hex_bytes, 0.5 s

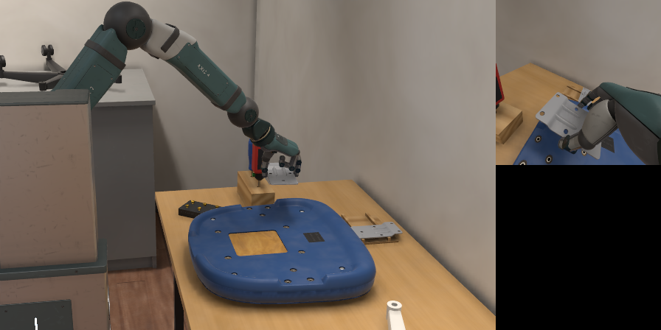R 102 600 1601, -3 94 33, 99 -1 13, 46, tips 16 6 125, 15 88 126, 7 45 63. Base. Camera 787, 1 34 94, 100 -3 0

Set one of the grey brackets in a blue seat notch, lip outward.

93974890F84080F778AE7800800800800800800800800800800800800
